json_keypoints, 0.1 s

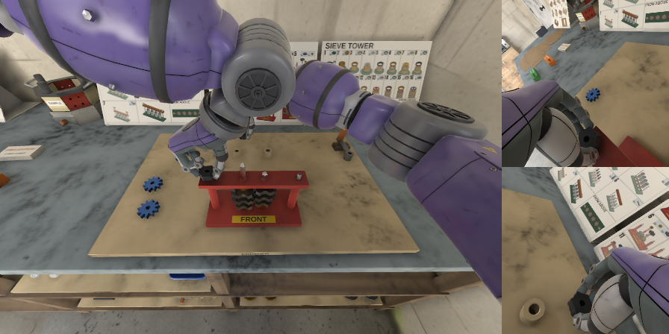R 685 22 64, 0 0 -100, 74 67 0, 20, tips 14 30 124, 24 67 126, 5 63 124, -10 42 57. L 429 85 154, 0 -1 -100, -32 -95 0, 24, tips 14 -28 124, 23 -67 125, 6 -67 125, -10 -43 55. Base. Head 0 45. Camera 187 0 407, 71 0 -71, 0 -100 0
{"right": {"points": [685.6, 22.0, 184.1, 670.7, 8.5, 64.1, 700.2, 35.4, 64.1], "thumb": [14.2, 30.3, 123.5], "index": [23.7, 66.8, 125.6], "middle": [5.3, 63.4, 123.9], "ring": [-9.9, 42.2, 56.6]}, "left": {"points": [428.4, 86.1, 274.0, 421.9, 64.8, 154.1, 435.8, 106.2, 153.9], "thumb": [14.1, -28.5, 123.6], "index": [23.5, -66.9, 124.8], "middle": [6.3, -67.4, 124.6], "ring": [-9.9, -42.8, 55.3]}, "base": [0.0, 0.0, 0.000], "head": [-0.001, 0.786]}

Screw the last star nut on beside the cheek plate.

{"right": {"points": [676.6, 18.0, 192.1, 667.8, 9.3, 72.1, 685.1, 26.5, 72.1], "thumb": [17.6, 46.3, 118.5], "index": [21.8, 55.0, 122.3], "middle": [5.5, 59.4, 122.5], "ring": [-9.8, 41.5, 57.0]}, "left": {"points": [428.1, 85.3, 273.9, 423.9, 70.6, 154.0, 433.1, 98.1, 153.8], "thumb": [17.7, -53.3, 114.6], "index": [21.7, -53.6, 120.9], "middle": [5.5, -55.4, 120.1], "ring": [-9.9, -42.0, 55.8]}, "base": [0.0, -0.1, 0.000]}
